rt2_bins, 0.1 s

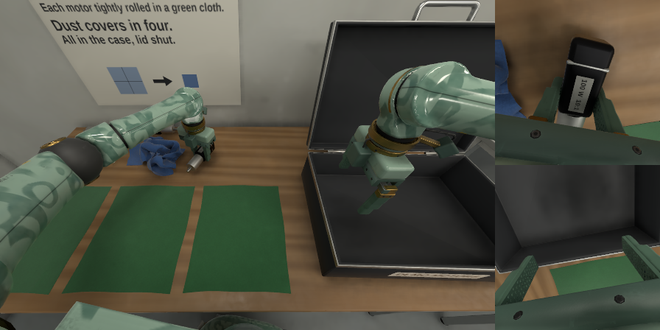R 440 -177 183, 1 1 -100, -99 -17 -1, 110. L 600 256 37, -1 0 -100, -23 -97 0, 38. Base. Head 10 49. Camera 164 14 522, 65 11 -75, 17 -99 0

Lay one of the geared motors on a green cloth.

0 128 128 128 128 128 128 0 126 127 136 128 128 128 181 128 128 128 128 128
